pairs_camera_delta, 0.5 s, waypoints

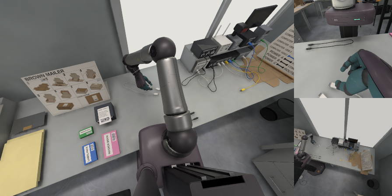R 29 -84 776, 67 35 65, 2 87 -49, 13, tips 15 27 125, 15 67 125, 7 43 74, -10 40 66, -22 39 60. Base. Head -6 61. Camera 750, 0 -49 -87

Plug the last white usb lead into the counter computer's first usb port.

position x=+2 y=+32 z=+59 rotation rx=+0.3 ry=+0.3 rz=+0.8 grip=-1 thumb thumb_x=+0 thumb_y=+0 thumb_z=+0 index index_x=+0 index_y=+0 index_z=+0 middle middle_x=+0 middle_y=+0 middle_z=+0 little little_x=+0 little_y=+0 little_z=+0
